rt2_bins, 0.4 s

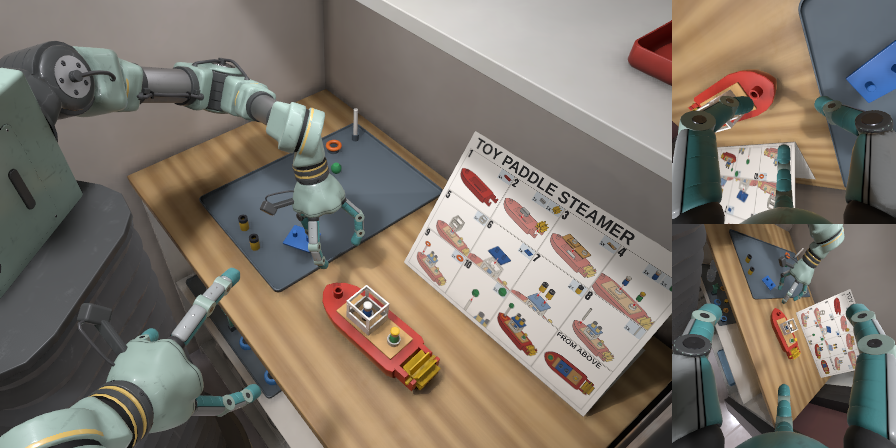R 368 -36 327, 7 84 -53, 96 8 26, 142, tips 0 -82 147, 71 41 147, -71 41 147. L 420 313 103, 24 -19 -95, -82 49 -30, 78, tips 0 47 147, 40 -24 146, -41 -24 147. Base. Camera 597 -318 881, -17 65 -74, 97 24 -1

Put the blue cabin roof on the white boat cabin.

0 128 128 128 128 128 128 0 128 128 128 128 128 128 128 128 128 105 151 119 152 127 75 115 128 128 128 128 128 128 128 128 128 128 128 128
